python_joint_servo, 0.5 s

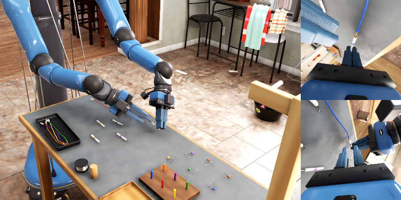R joints -11 23 75 34 -49 24, 712 1 62, 65 55 -52, 8 64 77, 20. L joints -7 42 48 30 -55 0, 778 38 42, 52 -48 -71, 10 86 -50, 6. Torso joints 624. Camera 1544 -678 719, -67 57 -48, 64 77 3
right.servo_j([-0.189, 0.402, 1.318, 0.591, -0.853, 0.418])
right.gripper.move(0.020)
left.servo_j([-0.122, 0.727, 0.833, 0.528, -0.952, -0.004])
left.gripper.move(0.006)
torso.move(0.624)

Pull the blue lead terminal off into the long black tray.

right.servo_j([-0.204, 0.407, 1.292, 0.588, -0.828, 0.419])
left.servo_j([-0.122, 0.727, 0.833, 0.527, -0.952, -0.003])
left.gripper.move(0.000)
